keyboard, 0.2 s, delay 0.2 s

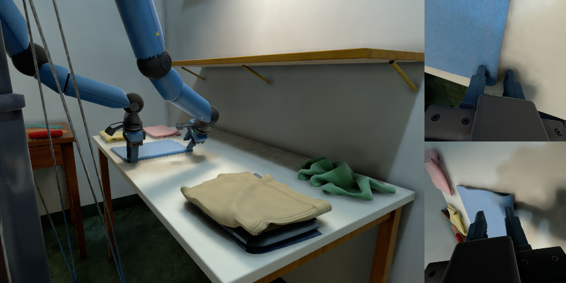R -103 302 1164, -41 64 65, 34 77 -54, 30. L -312 326 1025, -14 97 21, 52 25 -82, 30. Base. Camera 350, 0 25 97, 100 0 0

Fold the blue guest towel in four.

R> d2 r7 s4 q1 l1 z8 L> d2 r1 s4 k2 l1
